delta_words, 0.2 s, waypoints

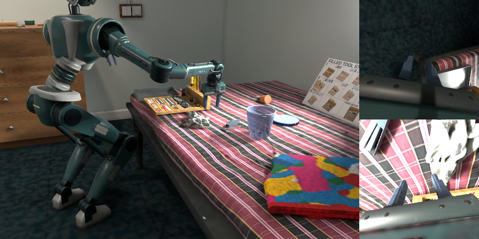R 161 496 1567, -4 97 23, -94 4 -33, 57. L -447 393 2175, 23 94 26, 97 -22 -7, 28. Base. Camera 575, 0 34 94, 100 0 0

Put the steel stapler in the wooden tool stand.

R right 24 near 21 tipaway 1 cw 15 tipleft 1 L right 0 B500500500
